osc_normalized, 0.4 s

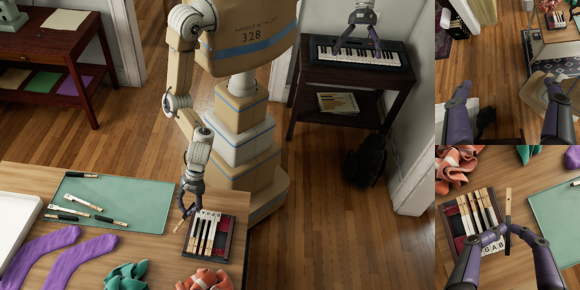R 339 -510 88, 18 -37 -91, -93 -37 -3, 2, tips 0 -8 145, 0 10 146. L 341 235 430, 42 -40 -82, -74 -67 -5, 126, tips 0 75 146, 0 -74 147. Base. Camera 892 -795 1149, -52 39 -76, 60 80 0

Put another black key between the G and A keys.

[0.249, 0.050, -0.018, -0.034, 0.039, 0.337, 1.00, 0.000, 0.000, 0.000, 0.000, 0.000, 0.000, 0.000, 0.000, 0.000, 0.000, 0.000, 0.000, -1.00, 0.000, 0.000, 0.000, 0.000, 0.000, 0.000, 0.000, 0.000, 0.000]
